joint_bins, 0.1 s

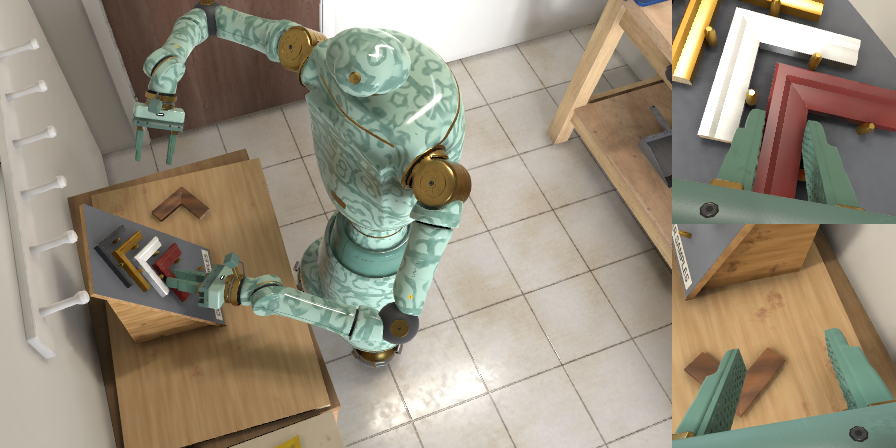R joints 52 73 -30 125 -120 77 -43, 495 -275 211, 56 43 -71, 80 -49 34, 60. L joints 55 30 -58 97 -143 14 -25, 615 2 164, 64 -77 -4, -64 -51 -57, 29. Torso joints 306. Base. Camera 753 706 1502, -32 -39 -86, -79 62 2

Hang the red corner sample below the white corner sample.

128 128 128 128 128 128 128 139 128 128 128 128 128 128 128 101 128 128 128 128
